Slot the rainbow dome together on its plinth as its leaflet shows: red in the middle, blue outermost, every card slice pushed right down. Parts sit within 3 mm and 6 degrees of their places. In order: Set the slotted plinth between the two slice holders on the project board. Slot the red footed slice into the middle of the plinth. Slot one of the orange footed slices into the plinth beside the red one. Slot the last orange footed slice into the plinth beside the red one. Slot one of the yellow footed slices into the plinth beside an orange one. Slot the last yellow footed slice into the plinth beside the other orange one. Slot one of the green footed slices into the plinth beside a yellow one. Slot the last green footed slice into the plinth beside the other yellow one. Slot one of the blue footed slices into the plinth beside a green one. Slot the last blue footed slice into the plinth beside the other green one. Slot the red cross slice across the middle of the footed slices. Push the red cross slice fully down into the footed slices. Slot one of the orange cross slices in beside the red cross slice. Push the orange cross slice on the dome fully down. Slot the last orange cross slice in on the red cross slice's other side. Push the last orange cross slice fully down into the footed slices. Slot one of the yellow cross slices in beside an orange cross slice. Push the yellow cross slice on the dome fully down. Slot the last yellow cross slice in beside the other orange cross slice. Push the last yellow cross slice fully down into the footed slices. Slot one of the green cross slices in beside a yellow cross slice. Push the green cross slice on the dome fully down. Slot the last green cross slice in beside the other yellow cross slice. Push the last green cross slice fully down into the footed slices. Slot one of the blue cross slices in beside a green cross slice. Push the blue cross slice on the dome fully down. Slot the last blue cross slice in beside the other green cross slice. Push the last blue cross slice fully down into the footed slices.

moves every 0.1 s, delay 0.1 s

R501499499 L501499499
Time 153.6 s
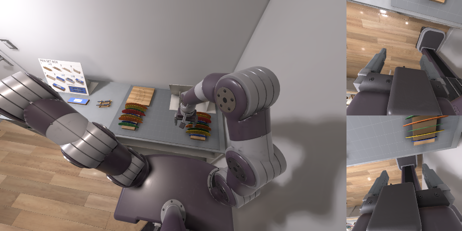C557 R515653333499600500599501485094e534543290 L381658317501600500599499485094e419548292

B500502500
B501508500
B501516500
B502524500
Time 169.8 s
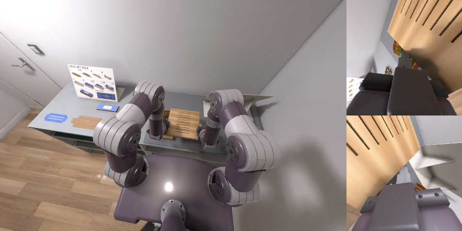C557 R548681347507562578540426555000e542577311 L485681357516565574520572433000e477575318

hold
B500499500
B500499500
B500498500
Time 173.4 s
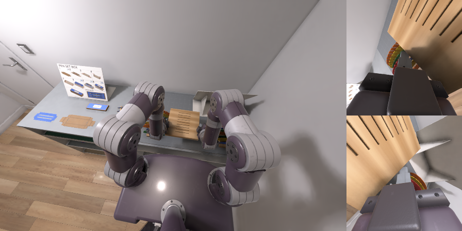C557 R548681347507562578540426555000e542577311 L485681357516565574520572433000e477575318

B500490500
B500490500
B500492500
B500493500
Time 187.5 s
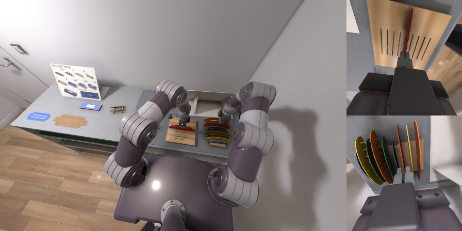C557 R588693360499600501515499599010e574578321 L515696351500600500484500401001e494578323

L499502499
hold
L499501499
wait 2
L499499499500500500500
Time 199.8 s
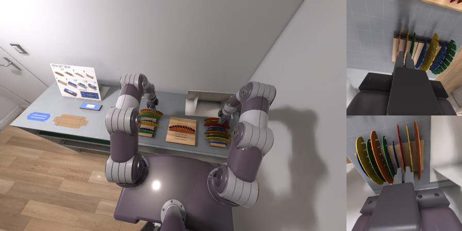C557 R588693359499600500515500599010e574578321 L458691387500600499484499401008e456583339

L486503509
L493501504
hold
hold
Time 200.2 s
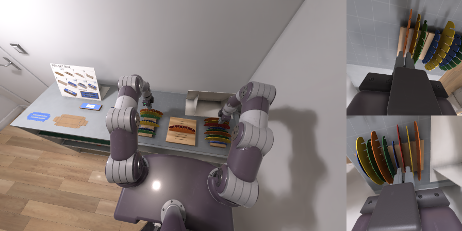C557 R588693359500600500515500599010e574578321 L451692392500600499484499401008e453587341

hold
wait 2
L501499498
hold
hold
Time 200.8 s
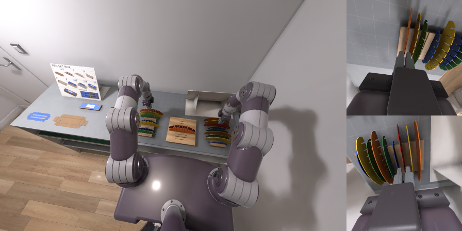C557 R588693359499600500515500599010e574578321 L451692392500600500484500401008e452587341

L500499499
R500499499
L500500499
L502504499
L504508498
L503511498
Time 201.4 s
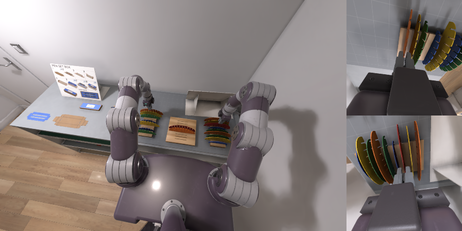C557 R588693360499600500515500599010e574578321 L452694392500600499485499401008e453588341

L500510499
L499508499
L500504499
hold
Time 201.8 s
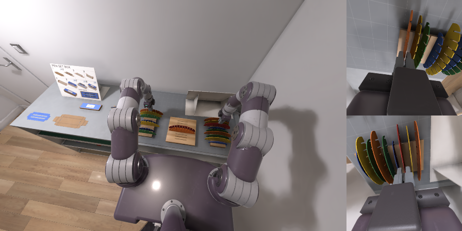C557 R588693359499600500515500599010e574578321 L452698392500600499485499401008e453591342

L500499499
hold
hold
L500499499500500500492
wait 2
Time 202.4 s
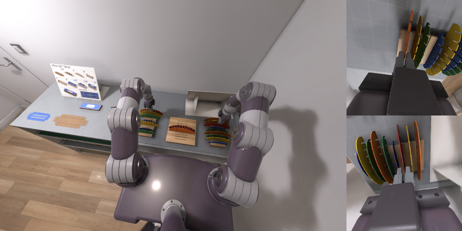C557 R588693359499600500515500599010e574578321 L452698392500600499485499401008e453592342

hold
L500496499
L500488499
L504479498
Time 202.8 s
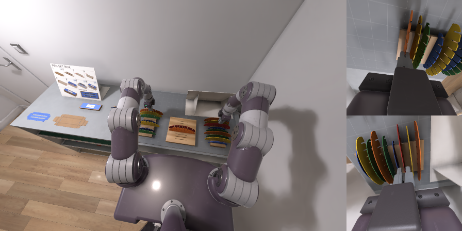C557 R588693359499600500515500599010e574578321 L452698392500600499485499401001e453591342

L516470496
L530465494
L540465490
L544469484
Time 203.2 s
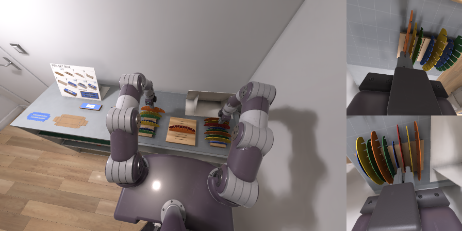C557 R588693359500600500515500599010e575578321 L457689391500600500485500401001e457582339

L545478475500500499500
L544488467
L542495462
L541498459499500500500
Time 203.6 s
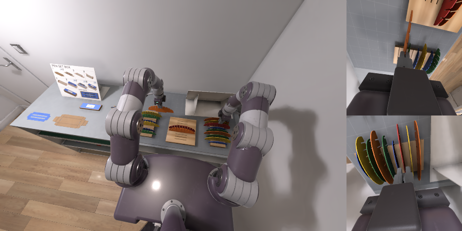C557 R588693359499600500515500599010e574578321 L477677381500600501485500401001e467571332

L541500459
L543502460
L545507465
L547513472
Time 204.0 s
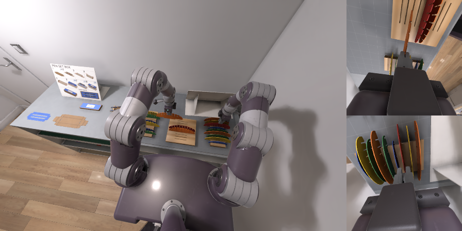C557 R588693360499600500515500599010e574579321 L494678365499600500485500401001e478566324

L548521481
L543525488
L529527493
L514524496
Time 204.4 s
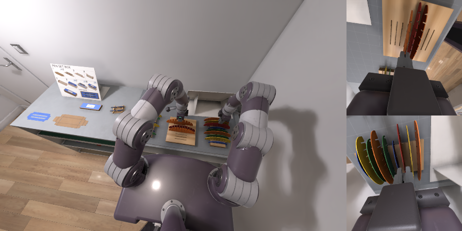C557 R588693360499600500515500599010e574579321 L511684357498600500485500401001e491572322

L504517498
L500509498
hold
L499500499
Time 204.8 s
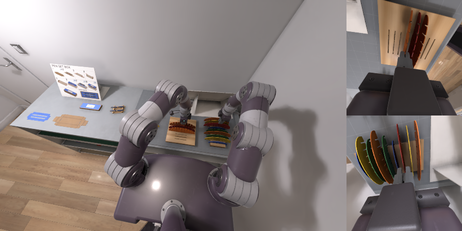C557 R588693360499600500515500599010e574578321 L517693356499600499485499401001e494578323

hold
hold
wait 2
L498499499
hold
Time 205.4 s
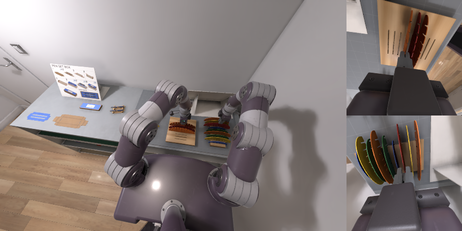C557 R588693360499600500515500599010e574579321 L517693356499600499485499401001e494578324

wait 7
L499500499
L499503499500501500500
L499504499
L499505499
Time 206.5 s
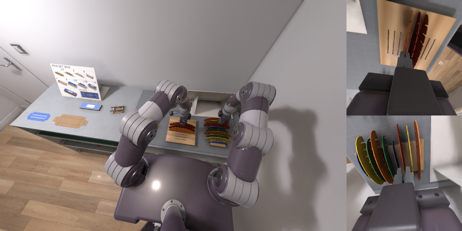C557 R588693360499600500515500599010e574579321 L516694356499600499484499401001e494579324

L499505499
L499505499
L499505499
L499504499
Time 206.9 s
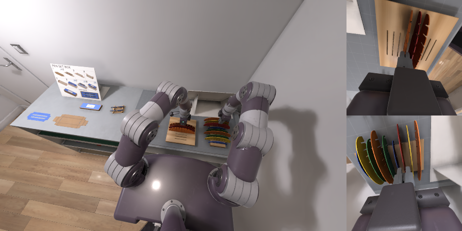C557 R588693360499600500515500599010e574579321 L517696356499600499484499401001e495581325

L499503499
hold
hold
hold
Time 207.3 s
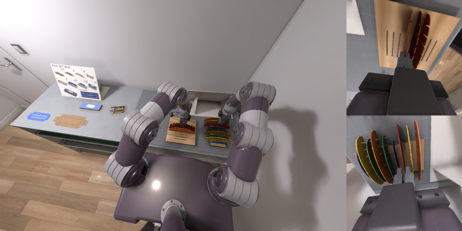C557 R588693360499600500515500599010e574579322 L517697356499600500484499401001e495582325

L499499500
hold
hold
hold
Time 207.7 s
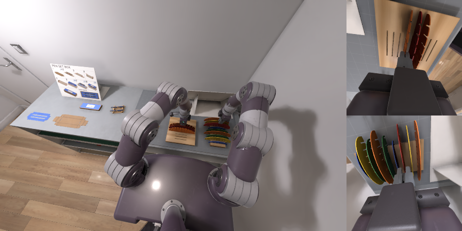C557 R588693360499600500515500599010e574579321 L516697356499600499484499401001e495581325

L499500499501500500510
L499500499501500500508
hold
L499499499
L499498499
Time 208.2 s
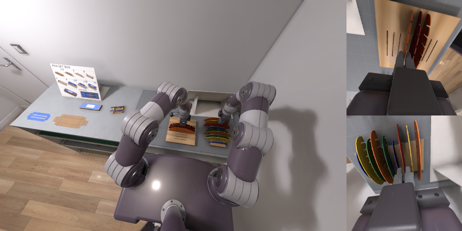C557 R588693360499600500515500599010e574579321 L516697356499600500484500401008e495582325

L499492499
L498485499
L491483499
L481484500
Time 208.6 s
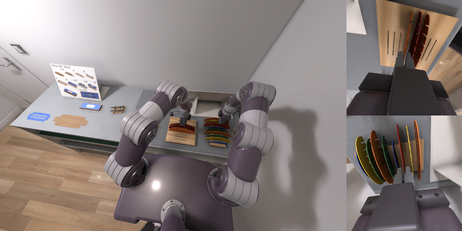C557 R588693360499600500515500599010e574578321 L516694356499600500484500401008e494579324

L465490502
L452496503
L445499504
L444499504
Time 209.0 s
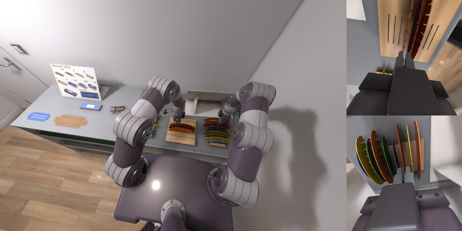C557 R588693360499600500515500599010e574579321 L503690357500600500484500401008e486573325

L444499504
L444500504500500500500
L444501503
L443501504
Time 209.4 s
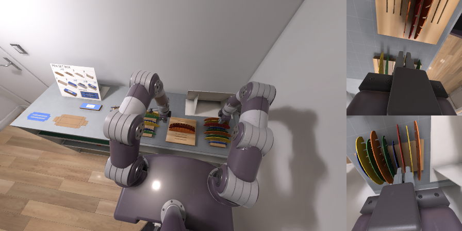C557 R588693360499600500515500599010e574579321 L480690359500600500484500401008e471571328

L443502504
L446504504
L454505503
L466505502
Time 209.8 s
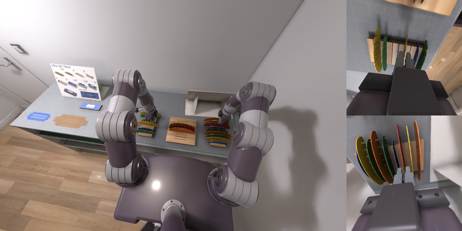C557 R588693360499600500515500599010e574579321 L457691361501600500484500401008e456571330

L479503501
L489501500
L495500500
hold
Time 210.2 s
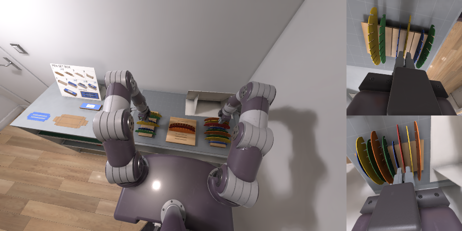C557 R588693360499600500515500599010e574579321 L448693362501600500484500401008e450573331

hold
hold
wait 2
L501499499
hold
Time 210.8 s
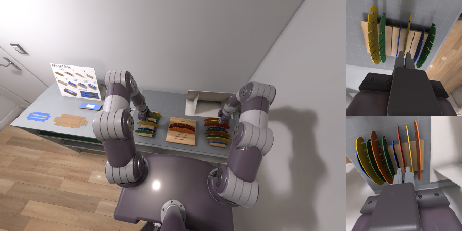C557 R588693360499600500515500599010e574579321 L447693363500600500484500401008e450573331

hold
hold
L500504498500499500500
L500509498
L500511498
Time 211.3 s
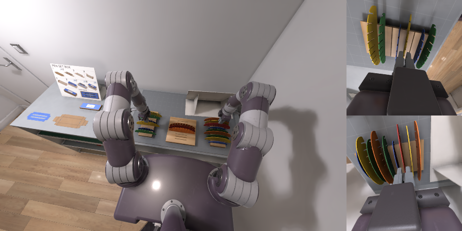C557 R588693360499600500515500599010e574579321 L447694362500600500485500401008e450574332

L500511499
L499508499
L499505499
L500501499
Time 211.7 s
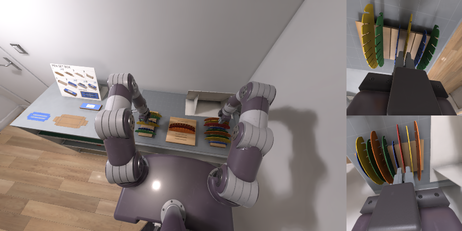C557 R588693360499600500515500599010e574579321 L447699362500600500485500401008e450577333

hold
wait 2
L500499499500500500492
hold
hold
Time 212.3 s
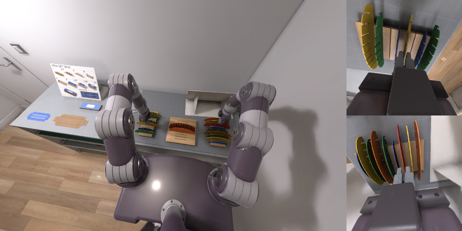C557 R588693360499600500515500599010e574579321 L447699362500600500485500401008e450578333

hold
L500495499
L500487499
L506478498
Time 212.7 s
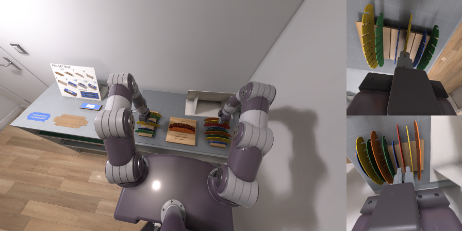C557 R588693360499600500515500599010e574579321 L447698362500600500485500401001e450577333

L518470496
L530466494
L538466492
L544472489
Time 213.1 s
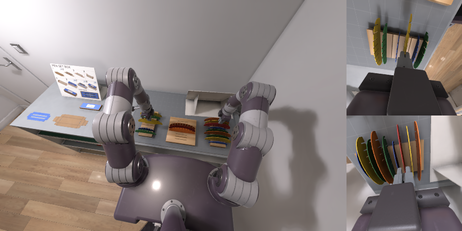C557 R588693360500600500515500599010e574579321 L456685361500600500485500401001e455568328

L548479485
L549487481
L550494478
L549500476
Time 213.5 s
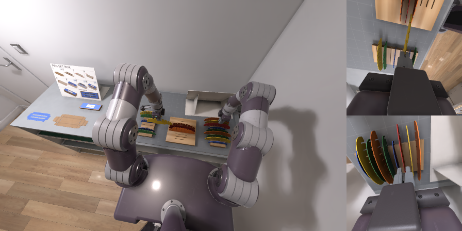C557 R588693360499600500515500599010e574579321 L476678354499600500485500401001e466560321

L550502476
L550505478
L550511481499501499500
L549517485
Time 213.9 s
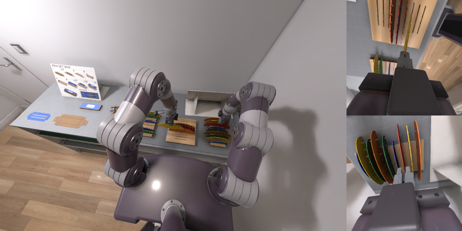C557 R588693360499600500515500599010e574579321 L496679345499600500485500401001e479560316

L545522490
L535524493
L520525495
L508521497
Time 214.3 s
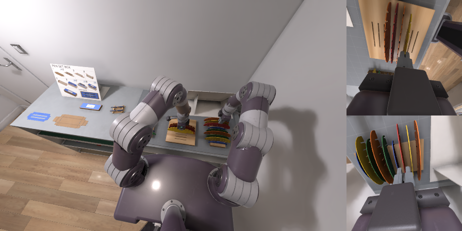C557 R588693360499600500515500599010e574579321 L513689342498600499484499401001e492569316

L502513498
L500506499
hold
hold
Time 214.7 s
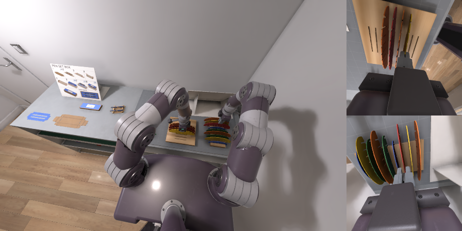C557 R588693360499600500515500599010e574579321 L514694341499600499484499401001e495574317

hold
hold
hold
L498499499
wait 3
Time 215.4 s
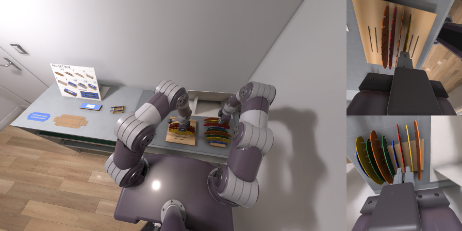C557 R588693360499600500515500599010e574579321 L514694341499600499484499401001e495574318

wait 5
L499501499
L499503499
L499504499
L499504499
L499505499
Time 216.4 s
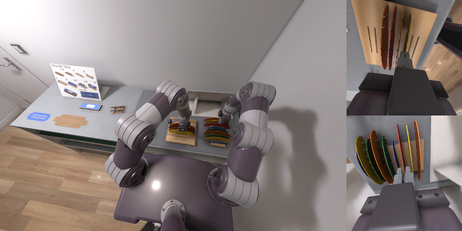C557 R588693360499600500515500599010e574579321 L514695341499600499484499401001e495575318

L499505499
L499504499
L499504499
L499503499
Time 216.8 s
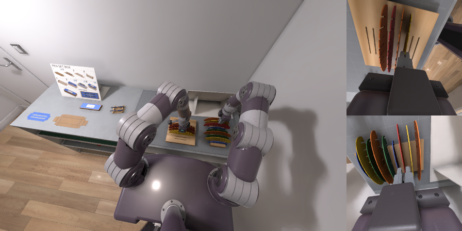C557 R588693360499600500515500599010e574579321 L514697341499600499484499401001e496577319

hold
hold
L499499500
hold
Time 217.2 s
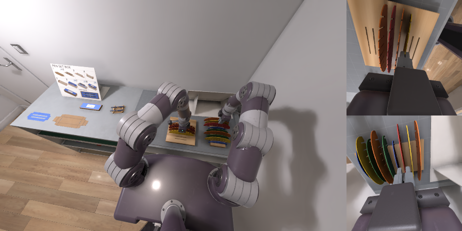C557 R588693360499600500515500599010e574579322 L514698341499600499484499401001e496577319

hold
hold
L499499499501500500510
L499499499501500500508
L499499499500500500500
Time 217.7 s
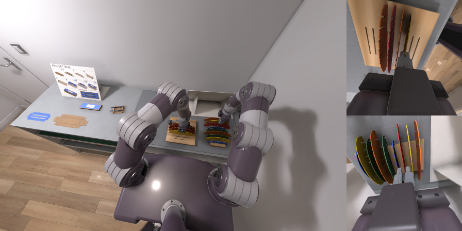C557 R588693360499600500515500599010e574579321 L514698341499600499484499401010e496577319

L499495499
L499488499
L495480501
L490476505
